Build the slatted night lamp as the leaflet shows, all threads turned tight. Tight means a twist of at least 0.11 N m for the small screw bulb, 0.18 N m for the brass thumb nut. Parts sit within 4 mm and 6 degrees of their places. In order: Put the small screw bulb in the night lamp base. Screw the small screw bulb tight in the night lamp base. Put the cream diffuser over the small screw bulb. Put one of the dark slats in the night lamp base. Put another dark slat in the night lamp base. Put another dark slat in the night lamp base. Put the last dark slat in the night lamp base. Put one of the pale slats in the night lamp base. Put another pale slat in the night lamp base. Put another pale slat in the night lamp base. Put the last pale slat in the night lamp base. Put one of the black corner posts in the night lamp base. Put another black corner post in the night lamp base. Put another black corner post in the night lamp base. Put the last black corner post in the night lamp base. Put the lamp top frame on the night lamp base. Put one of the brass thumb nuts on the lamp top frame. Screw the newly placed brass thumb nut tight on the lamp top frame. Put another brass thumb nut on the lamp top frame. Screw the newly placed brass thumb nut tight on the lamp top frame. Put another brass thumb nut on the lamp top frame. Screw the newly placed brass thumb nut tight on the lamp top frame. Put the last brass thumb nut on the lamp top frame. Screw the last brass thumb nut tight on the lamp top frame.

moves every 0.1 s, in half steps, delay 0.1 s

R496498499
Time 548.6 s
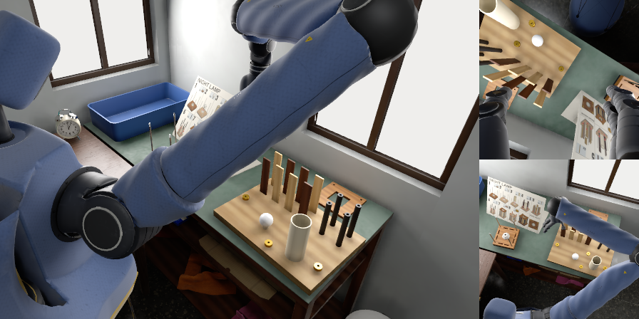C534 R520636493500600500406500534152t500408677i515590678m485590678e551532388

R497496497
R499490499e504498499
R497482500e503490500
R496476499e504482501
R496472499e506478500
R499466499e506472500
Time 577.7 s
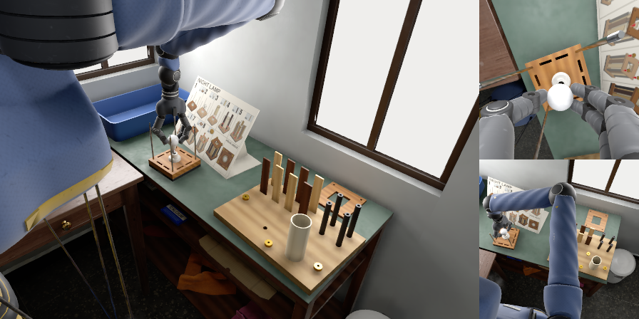C534 R445682546499600500590501543035t500471676i515528678m485529678e515538485

R500500506498500499500
R499502504
R497504500
R498504499
R498504499
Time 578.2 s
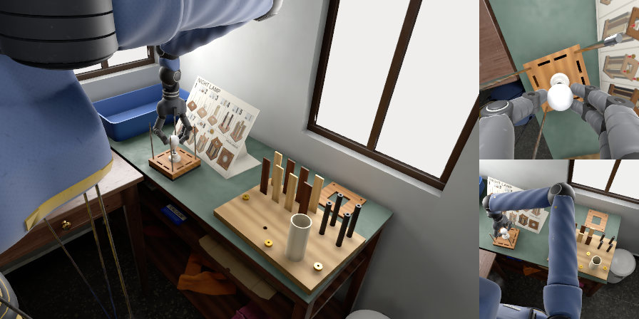C534 R445683547499600499590501543035t500471676i515528678m485529678e514539485

R496506499
R496506499
R497506500
R498504499
R497506497
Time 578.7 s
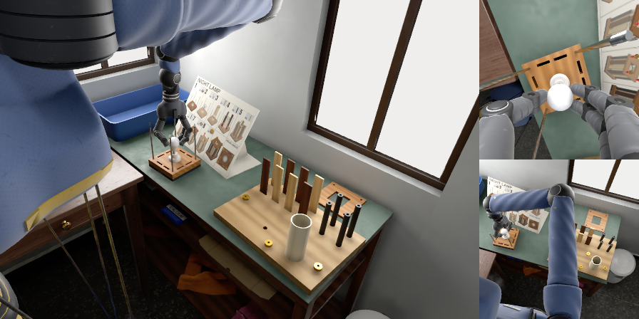C534 R445685547499600499590501543035t500471676i515528678m485529678e513540486

R498498499
hold
hold
hold
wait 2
R498496499500504500500
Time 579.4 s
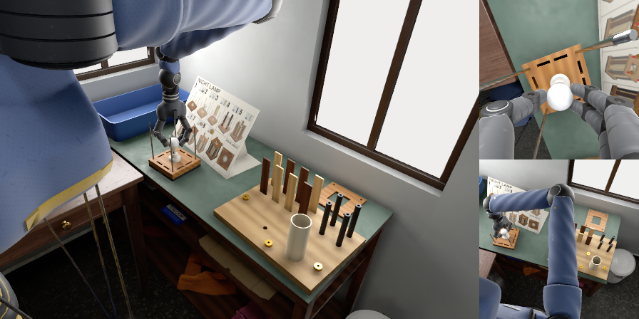C534 R445685547499600499590501543035t500470677i515527678m485528678e513541486

R501498498500530500500
R501498498500558500500
R501496498498580499500
R501498498498594499500
R501498498498600499500
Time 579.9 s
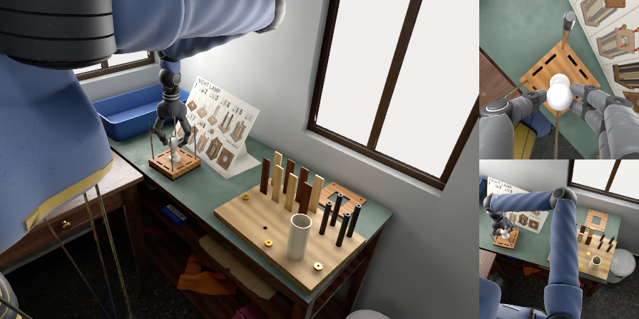C534 R445685547499600499600501497035t500470677i515527678m485528678e516546484

R500498497498602499500
R500498497498604499500
R500498497498602499500
R500498497498600499500
R500498497498602499500
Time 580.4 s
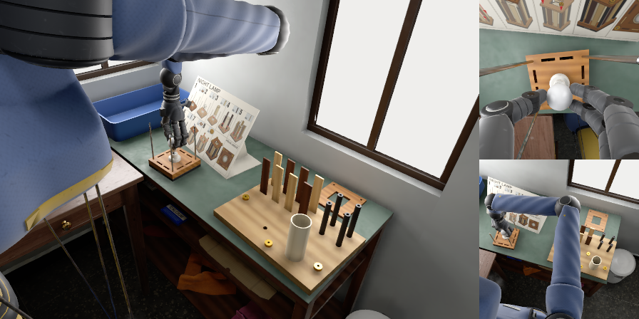C534 R445685547499600500556500417035t500469677i515527678m485528678e519559479

R500498497498602499500
R500498497498602499500
R500498497497602497500
R500498497496602499500
R498498496497602500500e496532489
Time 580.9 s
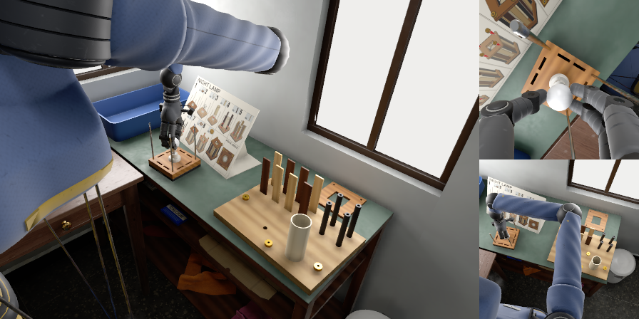C534 R445685547499600499456499410035t500470677i515527678m485528678e520572473

R498498496498598499500
R498498496498598499500
R497498497498596499500
R498498499497598500500
R497498497497596500500
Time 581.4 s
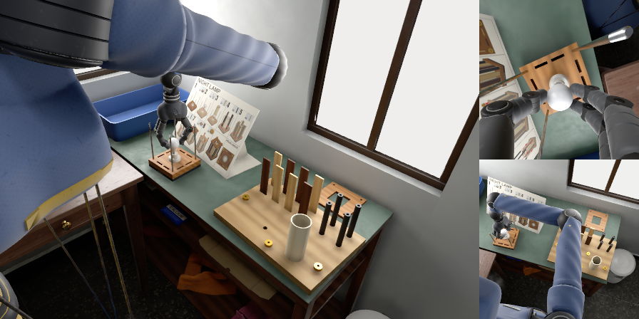C534 R445685547499600500404499472035t500470677i515527678m485528678e519579471

R497498497498596499500
R496498499498596499500e493512499
R497498500498594499500e497498503
R497498500498596499500e497498503
R497498500498596499500e499500502
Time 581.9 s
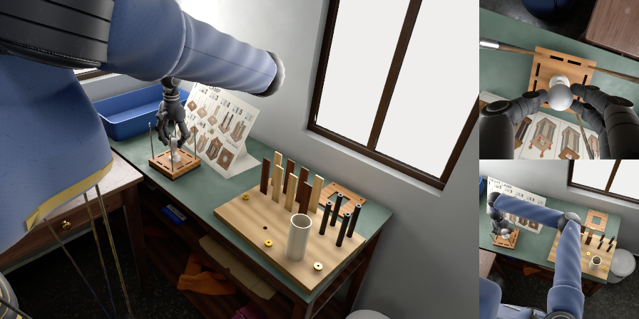C534 R445686546499600500425500566035t500470676i515527678m485529678e518583469

R497498500497596500500e499500502
R499498502499596502500e497504500
R499498502500596500500e498502499
R499498502498596499500e499498502
R499498502498594499500e499494504
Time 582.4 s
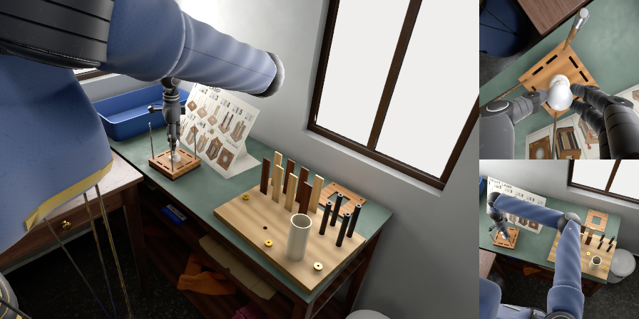C534 R445686546499600500497500600035t500470677i515527678m485528678e518584469

R499498502498586499500e504474511
R500498500498568499500e506456518
R500498500500540500500e507462514
hold
hold
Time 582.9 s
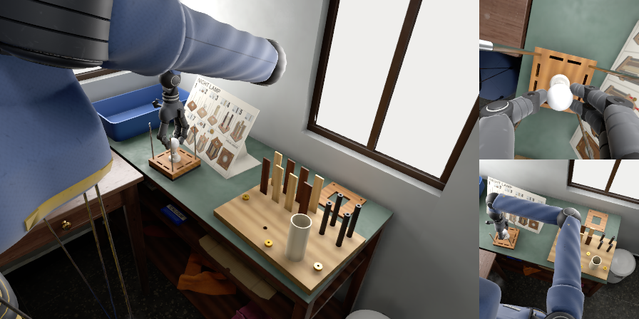C534 R445686547499600500554501584035t500470677i515527678m485528678e519576472

hold
R502498501500498500500t500509498i500494498m500494498
R503498500500490500500t500503499i500498499m500498499e502482507
R503498500500464500500t500499500i500501500m500501500e501474511
R501498498500436500500t500498500i500502500m500503500
R501498498500416500500t500498500i500504500m500504500
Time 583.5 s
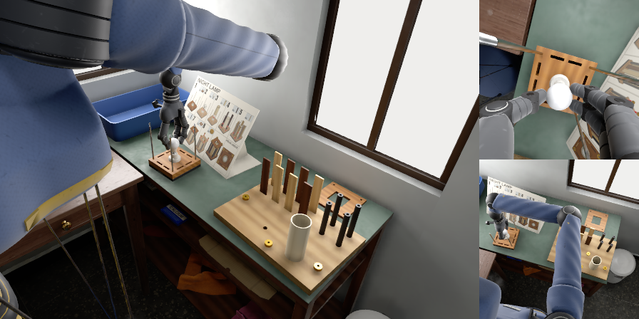C534 R445686547499600500544501590037t500468677i515527678m485528678e519573473

R498496499502404501500t500497500i500504500m500505500e500462516
R496498499503400500500m500503500
R496496502503400500500t500499500
R496498499500400500500i500502500e494460516
R498496499500400500500
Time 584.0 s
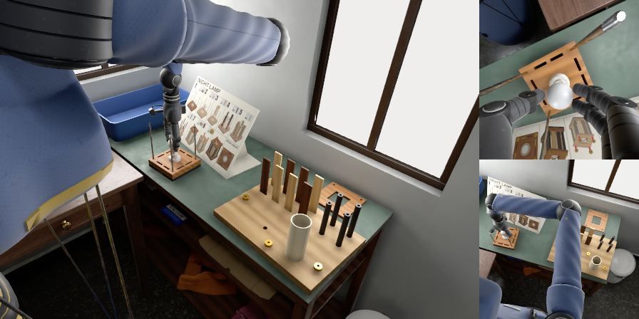C534 R446686547499600500460500592045t500465677i515532678m485533678e519564477

R498498499502400501500
R498498499502400501500e493460515
R498496499502402501500
R496496499502400501500
R496498499500398500500e480456520
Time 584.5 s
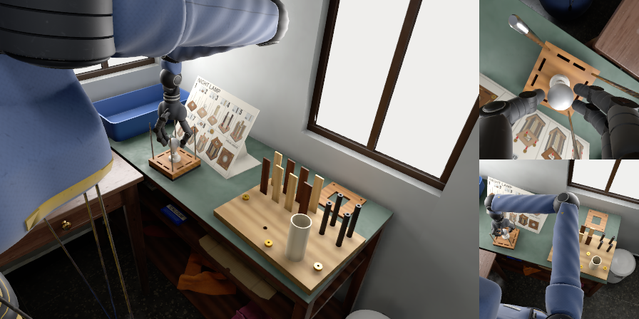C534 R446686547499600500402499520046t500465677i515534678m485533678e518552481

R497498500500396500500
R497496500502398501500e483452517
R498498499502396501500
R500498497503398500500
R498496499502398501500e470448519
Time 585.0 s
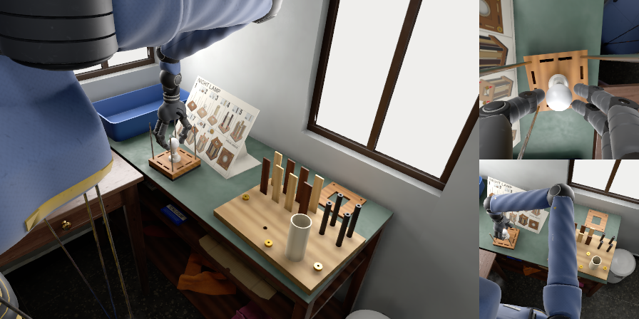C534 R446686547499600499429499430046t500465677i515534678m485533678e513539486

R497496500502396501500
R497496500502396501500
R497498497502394501500
R498498499502394501500e457452519
R498498499503392500500
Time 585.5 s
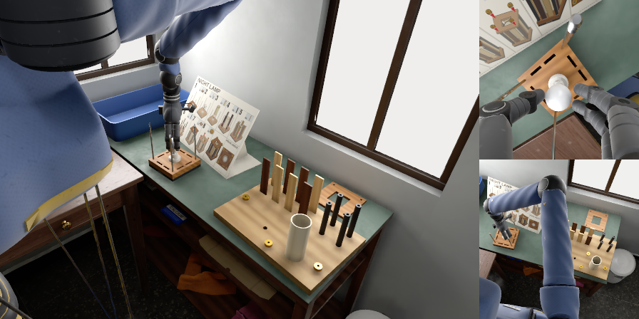C534 R446686547499600499520499402046t500465677i515534678m485533678e504525491

R496498499502392501500
R497498497502392501500e449460517
R498496499502394501500
R498496499502398501500
R498498499502402501500e469484508
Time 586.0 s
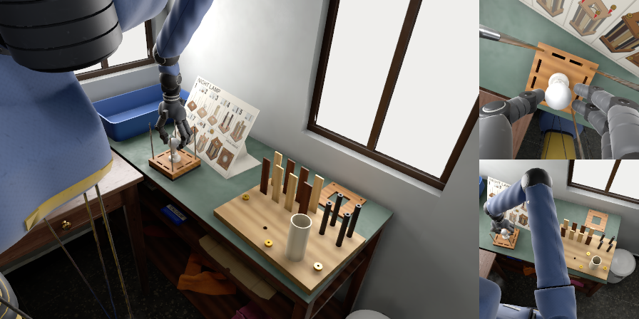C534 R445686547499600499597501475046t500465677i515534678m485533678e487510497

R500496500502406501500e500502500
R500498497502418501500e532528493
R500498497502436501500e543534490
R498498499500466500500
R497498500e506514500
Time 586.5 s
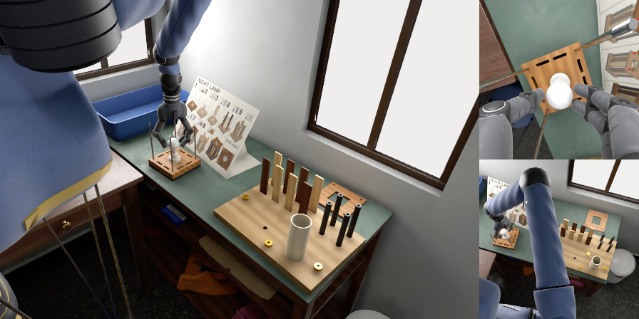C534 R446686547499600499588501547046t500465677i515534678m485533678e491512496

hold
hold
Rt500506499i500495500m500495500e506514500
R497500500e513520498
Rt500506500i500495500m500495500
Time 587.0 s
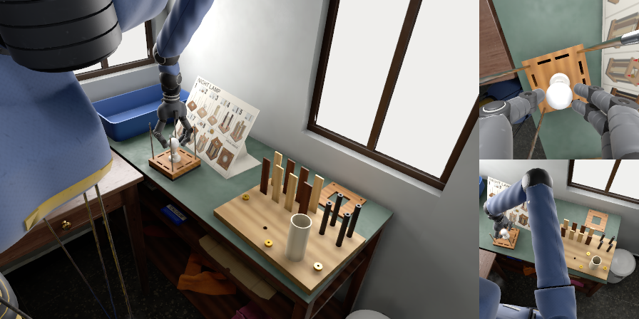C534 R445686547499600499587501549041t500467677i515531678m485531678e493514495

R497498500500502500500t500499500i500495500m500495500
R497498500501504498500i500501500m500495500
R498498499501508498500t500504499i500498500m500499500
R498498499500532500500t500510498i500496499m500497499
R497498500500560500500t500511497i500494498m500495498
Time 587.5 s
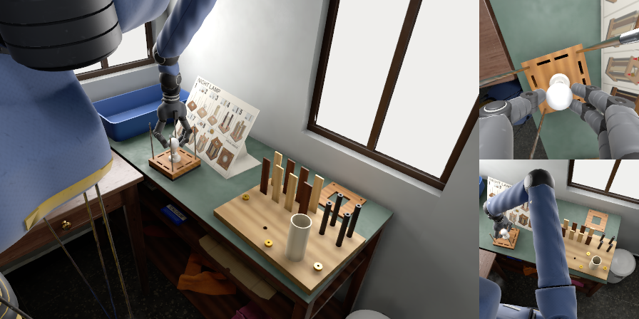C534 R445686547499600499589501546038t500467677i515529678m485528678e494515495

R497498500498586499500i500493498m500494498
R500498500498602499500t500510497i500492498m500493498
R500498500498606499500t500511497m500492498
R500498500498604499500t500512497i500492498
R500498500498606499500
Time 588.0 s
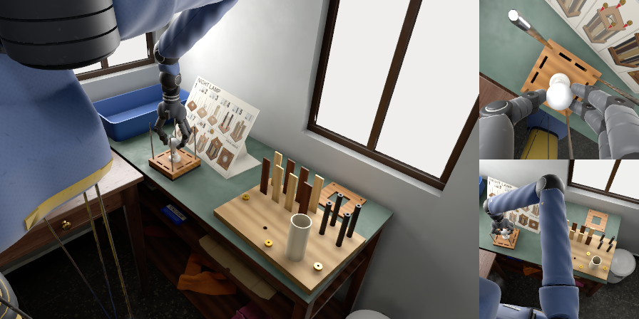C534 R445686547499600499591501459036t500469676i515528678m485527678e507530490

R500498500498604499500e527550484
R498498499498604499500
R498498499498606499500
R500498500498606499500
R500498497497604497500
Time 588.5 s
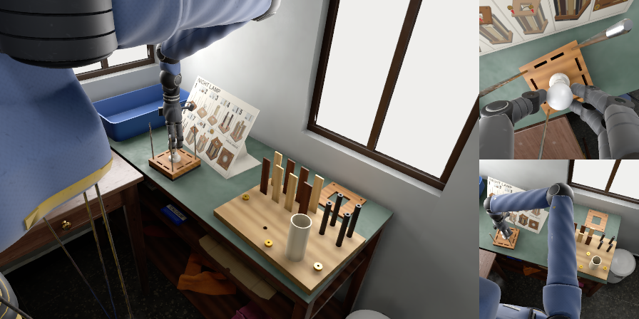C534 R445686547498600500524500403035t500470677i515528678m485527678e513541485

R500498497497604497500e513546485
R500498497498602499500
R500498497498602499500
R500498497498602499500
R497498497498600499500e499544489
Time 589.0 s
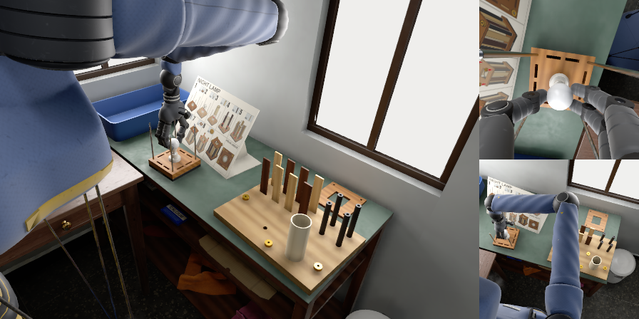C534 R445686547499600500432499426035t500470677i515528678m485527678e518554480

R497498497497600500500
R497498497497598500500
R497498497498600499500
R496498499498600499500e496538489
R496498499497598500500
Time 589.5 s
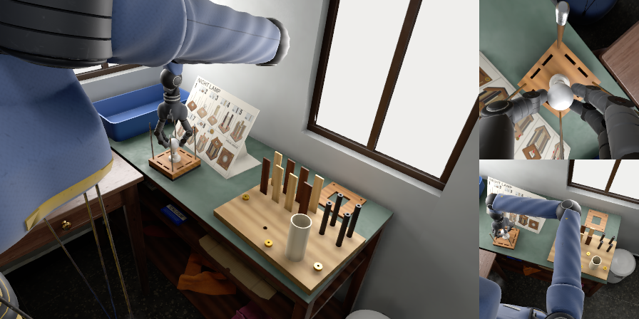C534 R446686547499600500401499512035t500471676i515529678m485528678e520566476

R496498499498598499500
R497498500498600499500
R496498502498600499500e495530490
R497498500498602499500
R496498502498602499500
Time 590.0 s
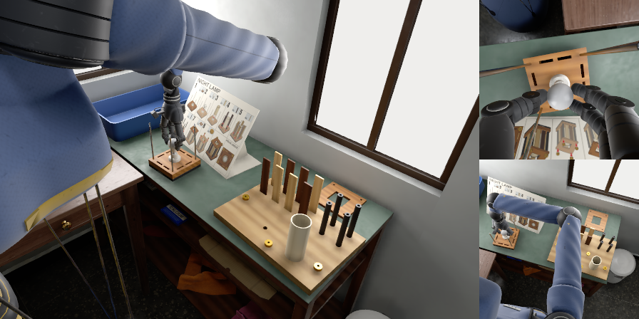C534 R445686547499600499451500587035t500470677i515529678m485528678e519576472

R497498503500596500500e497516495
R499498502500584500500e502478510
R499498502500564500500e504458517
R499498502500532500500
R499498502500508500500
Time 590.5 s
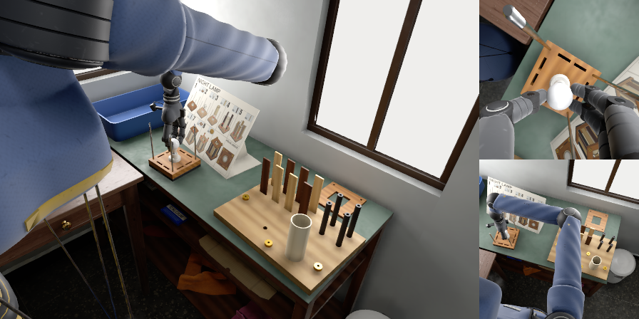C534 R445687547499600499531501595035t500470677i515528678m485527678e519575473

hold
hold
R498498499500500500500
hold
hold
hold
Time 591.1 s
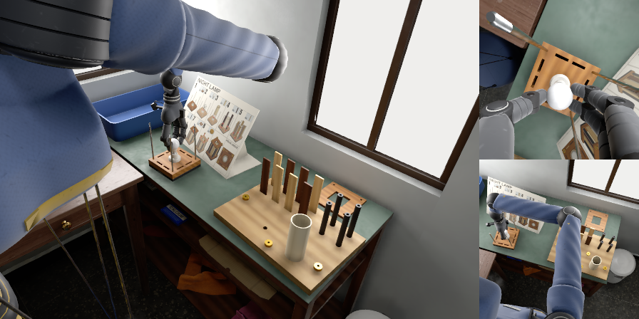C534 R445687547499600499535501594035t500469677i515528678m485527678e519575473

R498498499500500500500
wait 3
R497498500501496498500t500510497i500494498m500494498e498490506
R499498502501488498500t500504499i500498499m500498499e495482512
R499498502500464500500t500499500i500501500m500501500
R499496502500438500500t500498500i500502500m500502500e497474513
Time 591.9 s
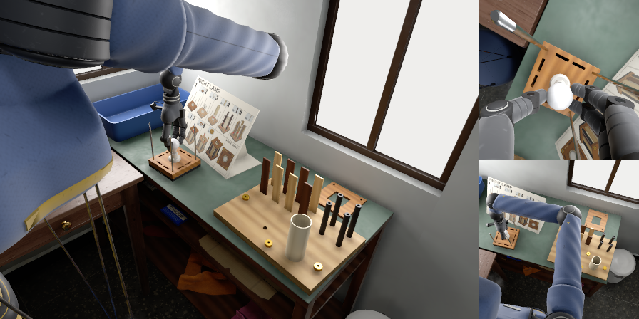C534 R445687547499600499532501595036t500469677i515528678m485527678e519573474

R497498500503418500500t500497500i500503500m500503500
R497498500502406501500t500497500i500504500m500504500e498462514
R497498500502400501500
R496496499502402501500t500499500m500503500
R497498497501400498500e493458518
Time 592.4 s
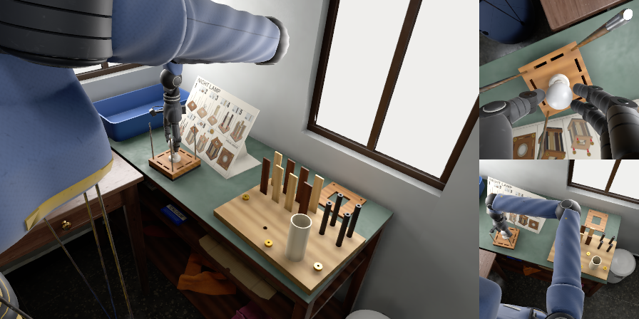C534 R445687547499600499457500590044t500465677i515533678m485531678e519564477

R498496499501402498500
R497496500502400501500m500501500
R497496500502400501500e487460518
R497498500502398501500
R497496500502398501500e483452520
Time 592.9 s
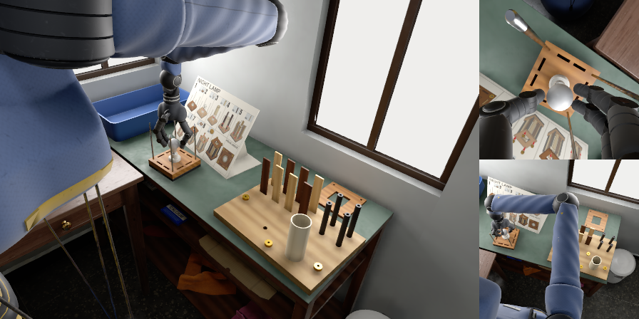C534 R445687547499600500402499518046t500465677i515533678m485533678e517552481

R497498497500398500500
R496496499500394500500
R496498499502396501500e477450517
R498498499502396501500
R498498499502398501500
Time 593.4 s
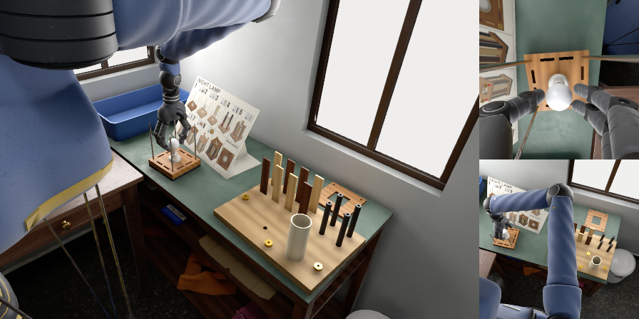C534 R445687547499600499431499428046t500465677i515533678m485533678e511538487

R498496499502398501500
R498496499503396500500e465452520
R498498499503392500500
R496498499502392501500e451452521
R497496500502392501500
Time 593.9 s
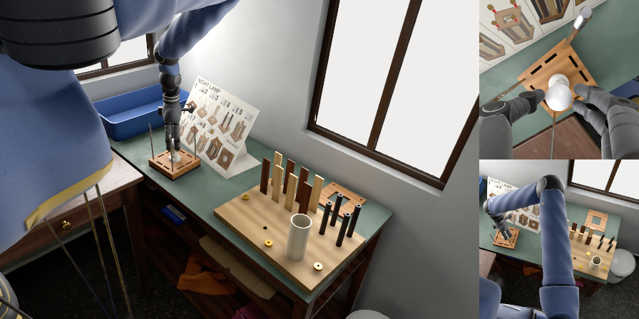C534 R445687547499600500523500403046t500465677i515533678m485533678e502525492

R498496499502392501500
R497498497502392501500e446462517
R498498499502390501500
R498498499502394501500e456476512
R498496499502404501500e486494504
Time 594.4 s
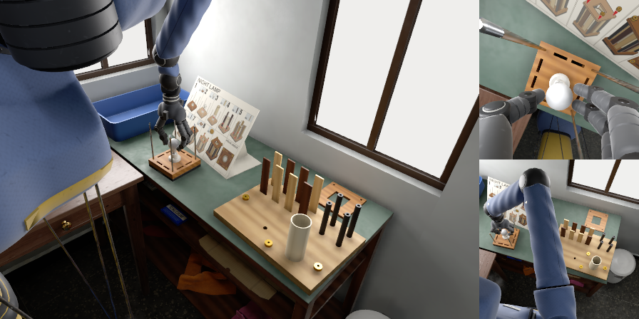C534 R445687547499600499596501471046t500465677i515533678m485533678e487511497

R498496499502412501500e510508498
R501498498502420501500e525526495
R500500497500444500500e526524494
R498498499500474500500
hold
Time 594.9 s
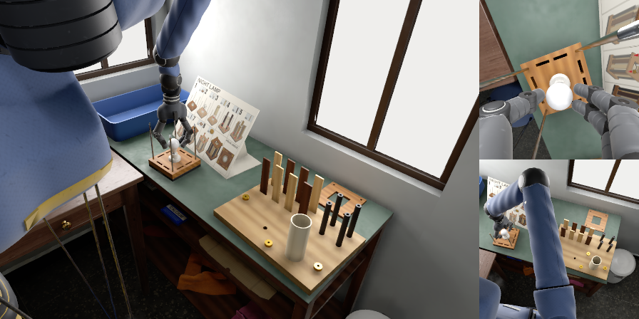C534 R445687547499600499589501546046t500465677i515533678m485533678e489512496

hold
hold
hold
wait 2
R496498499
hold
